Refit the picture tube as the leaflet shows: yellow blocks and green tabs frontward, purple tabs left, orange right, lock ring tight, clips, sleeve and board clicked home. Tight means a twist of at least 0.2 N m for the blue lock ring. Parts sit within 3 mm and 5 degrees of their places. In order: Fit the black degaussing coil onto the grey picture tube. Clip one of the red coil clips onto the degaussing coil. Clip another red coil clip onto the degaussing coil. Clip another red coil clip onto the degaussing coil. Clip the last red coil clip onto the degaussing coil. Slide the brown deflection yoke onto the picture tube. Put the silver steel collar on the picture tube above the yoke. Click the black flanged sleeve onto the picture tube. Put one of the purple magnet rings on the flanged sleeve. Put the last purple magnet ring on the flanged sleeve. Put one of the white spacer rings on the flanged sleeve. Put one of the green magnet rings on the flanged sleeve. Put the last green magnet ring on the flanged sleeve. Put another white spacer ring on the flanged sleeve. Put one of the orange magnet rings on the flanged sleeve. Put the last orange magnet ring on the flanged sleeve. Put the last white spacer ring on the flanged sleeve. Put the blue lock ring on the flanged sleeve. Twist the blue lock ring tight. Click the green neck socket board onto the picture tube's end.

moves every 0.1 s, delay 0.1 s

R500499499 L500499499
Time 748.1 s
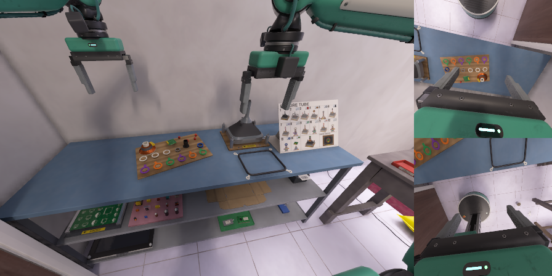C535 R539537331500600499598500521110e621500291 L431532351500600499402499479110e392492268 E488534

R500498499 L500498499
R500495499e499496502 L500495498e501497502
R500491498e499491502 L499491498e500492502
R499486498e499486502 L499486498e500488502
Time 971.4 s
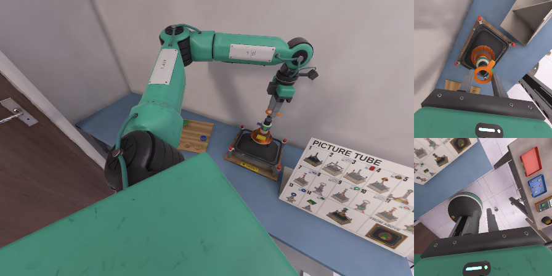C547 R624579216500600500566500425018e620532123 L568588364499600501491501400041e476531378 E559547

L499500500
hold
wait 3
L499504499
L500509499499501500500
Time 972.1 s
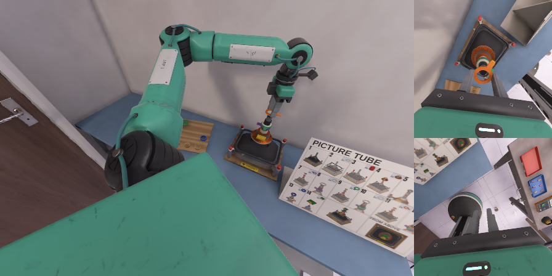C547 R624579216500600500566500425018e620532123 L568588365499600501491501400041e476532378 E559547

L500515500
L499517500
L498516500
L499512499
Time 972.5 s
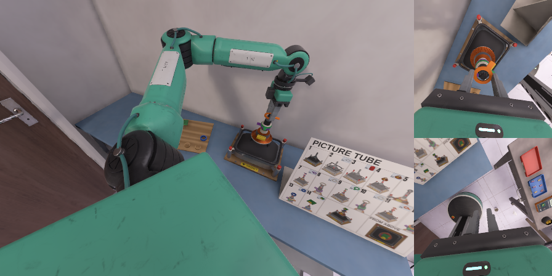C547 R624579216500600500566500425018e620532123 L568594365499600500490500401041e476534379 E559547

L499508499
L499506499
hold
hold
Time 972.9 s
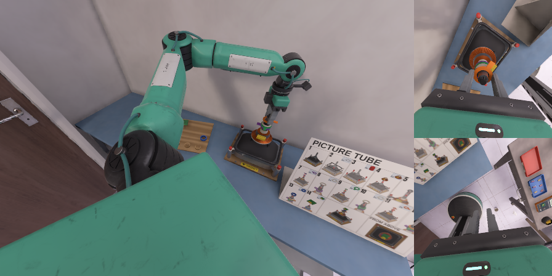C547 R624579216500600500566500425018e620532123 L568598364499600500490500401041e476536379 E559547

hold
L499504500
L499509500
L499510500
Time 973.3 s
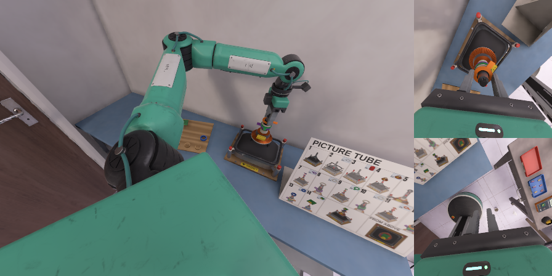C547 R624579216500600500566500425018e620533123 L568600365499600500490500401041e476536379 E559547

L499508500
hold
L499501499500499500513
hold
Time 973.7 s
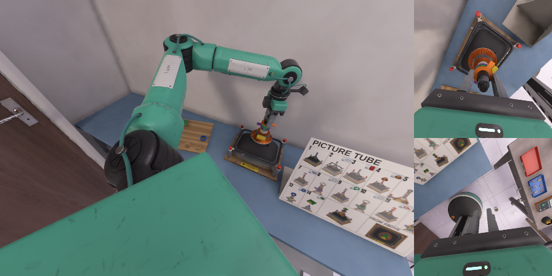C547 R624579216500600500566500425018e620532123 L568603365499600500490499401041e477537380 E559547

hold
hold
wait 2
L499493500
L499485500
